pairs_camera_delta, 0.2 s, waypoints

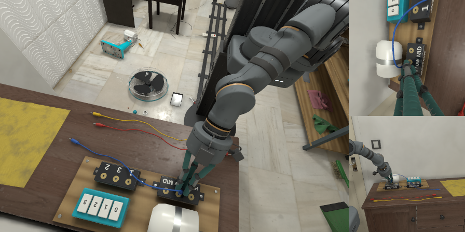R 26 207 470, -36 85 38, -62 -52 59, 14. Camera 594, 9 -51 -85

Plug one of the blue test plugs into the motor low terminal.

position x=-4 y=+3 z=+1 rotation rx=+0.2 ry=-0.6 rz=+0.3 grip=-14
